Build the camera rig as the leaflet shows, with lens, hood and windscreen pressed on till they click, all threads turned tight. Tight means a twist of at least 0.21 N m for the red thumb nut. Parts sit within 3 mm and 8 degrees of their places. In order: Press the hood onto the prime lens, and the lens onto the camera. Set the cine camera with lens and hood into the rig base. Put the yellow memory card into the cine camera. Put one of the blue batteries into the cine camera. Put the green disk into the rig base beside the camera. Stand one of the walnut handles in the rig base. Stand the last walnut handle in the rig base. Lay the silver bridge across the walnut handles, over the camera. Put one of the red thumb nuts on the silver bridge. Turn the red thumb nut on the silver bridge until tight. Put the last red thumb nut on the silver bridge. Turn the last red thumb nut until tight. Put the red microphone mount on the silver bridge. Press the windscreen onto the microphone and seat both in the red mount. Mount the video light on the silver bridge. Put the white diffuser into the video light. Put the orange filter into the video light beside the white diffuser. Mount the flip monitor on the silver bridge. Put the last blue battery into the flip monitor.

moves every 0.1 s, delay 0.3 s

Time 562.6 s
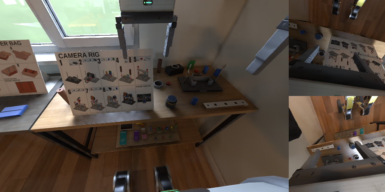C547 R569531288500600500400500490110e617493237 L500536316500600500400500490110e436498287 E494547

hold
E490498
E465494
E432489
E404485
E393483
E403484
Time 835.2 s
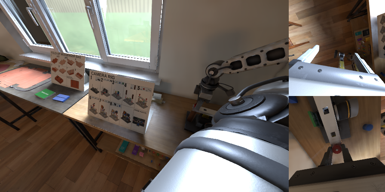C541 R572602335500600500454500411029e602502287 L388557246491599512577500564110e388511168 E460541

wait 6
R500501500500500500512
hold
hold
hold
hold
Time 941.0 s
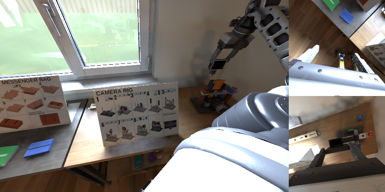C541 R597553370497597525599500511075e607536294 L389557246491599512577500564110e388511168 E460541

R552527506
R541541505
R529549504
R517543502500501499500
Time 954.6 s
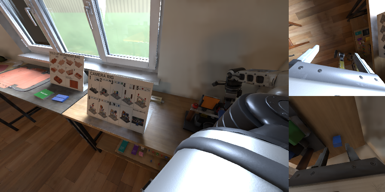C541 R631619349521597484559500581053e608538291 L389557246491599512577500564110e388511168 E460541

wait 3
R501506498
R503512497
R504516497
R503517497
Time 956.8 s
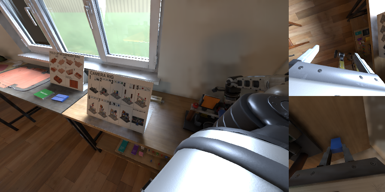C541 R633628347521597485559500580033e607540294 L389557246491599512577500564110e388511168 E460541

R497446498502522501500e507494483
R495443495502531502500e506492487
R491446492502536502500e505493489
R488450489501538501500
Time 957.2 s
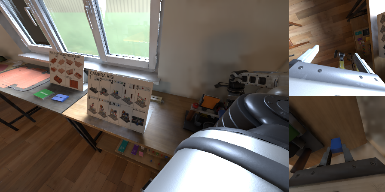C541 R633617347519597484565499576033e609538289 L389556246491599512577500564110e388511168 E460541

R485453485500539501500
R480458478498540501500e503477482
R474463472497539501500e503465476
R467467466497537501500e500457468
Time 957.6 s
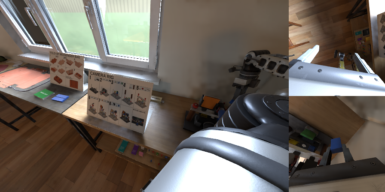C541 R630594344508598481594499534033e611535283 L389557246491599511577500564110e388511168 E460541

R464472462497533501500e498460464
R469479468497521501500e497475469
R478486477498508501500
R489494488499502501500
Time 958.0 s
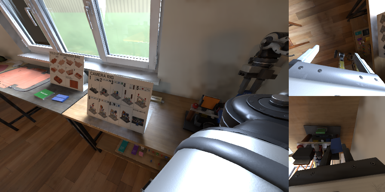C541 R619577332495597478597500477033e612522272 L388557246491599512577500564110e388511168 E460541

R496498496
hold
hold
hold
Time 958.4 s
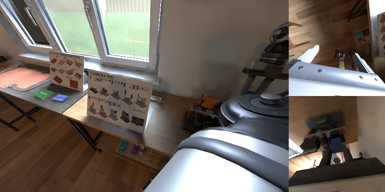C541 R609570322491597476591499459033e611514262 L389557246491599512577500564110e388511168 E460541

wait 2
R500503500500501500500
R500507500
R500507500
R500506500
R500506500
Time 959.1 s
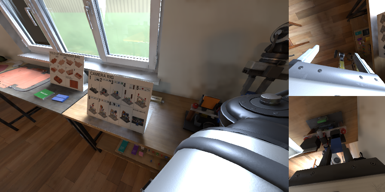C541 R609570321490597476591499459033e612514262 L389557246491599512577500564110e388511168 E460541

R500506500
hold
hold
hold
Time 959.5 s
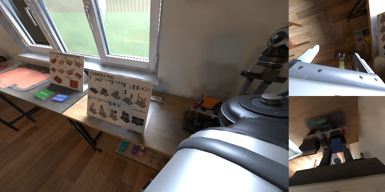C541 R609574321490597476591499458033e612515262 L389557246491599512577500564110e388511168 E460541

R500506500
R500512500
R500515500
R500515500
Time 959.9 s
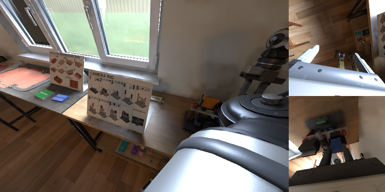C541 R609575321490597477591499458033e612515262 L389557246491599512577500564110e388511168 E460541

R500515500
R500515500
R500513500
R500509500
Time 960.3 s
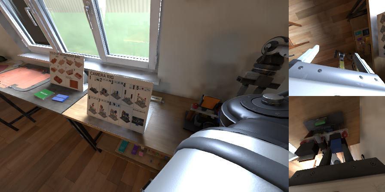C541 R609581321490597476591499458033e612516263 L389557246491599512577500564110e388511168 E460541

R500505500
hold
hold
R500502500500500500513
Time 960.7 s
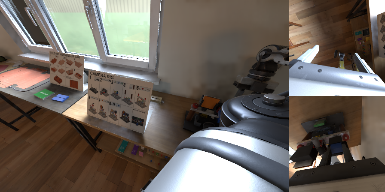C541 R609586321490597476591499458033e612518264 L389557246491599512577500564110e388511168 E460541

hold
hold
hold
hold
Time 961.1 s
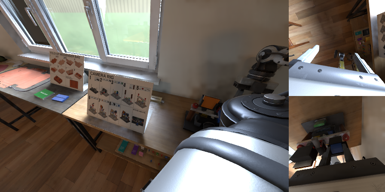C541 R609586321490597477591500458035e613518264 L389557246491599512577500564110e388511168 E460541

hold
R500498500
R501490502e500501500
R501480503e500499500
R496468498e498492494
R490459490e497488487
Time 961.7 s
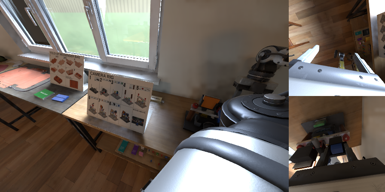C541 R609587321490597477591500458046e612518264 L389557246491599512577500564110e388511168 E460541

R485454485
R484454484
R487463486
R490474490
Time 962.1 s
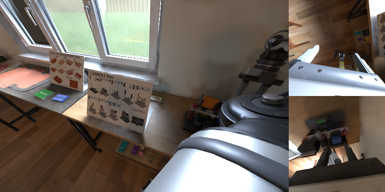C541 R607573320490597477591499458046e612515261 L389557246491599512577500564110e388511168 E460541

R495487495
R499496499
hold
R500500500
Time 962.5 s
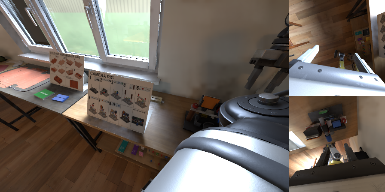C541 R601557314490597477591499458046e609509255 L389557246491599512577500564110e388511168 E460541

hold
hold
hold
hold
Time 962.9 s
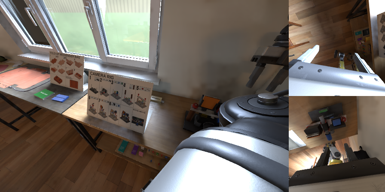C541 R601556314490597477591500458046e609509255 L389557246491599512577500564110e388511168 E460541

hold
hold
hold
hold
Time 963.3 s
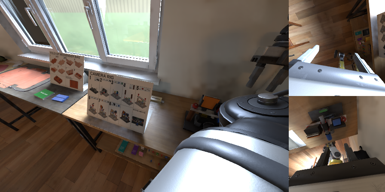C541 R601556314490597477591500458046e609509255 L389557246491599512577500564110e388511168 E460541

hold
hold
hold
hold
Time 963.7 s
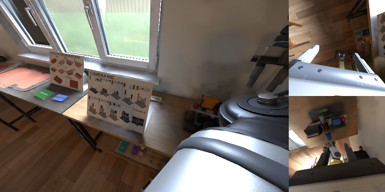C541 R601556314490597477591500458046e609509255 L389557246491599512577500564110e388511168 E460541

done
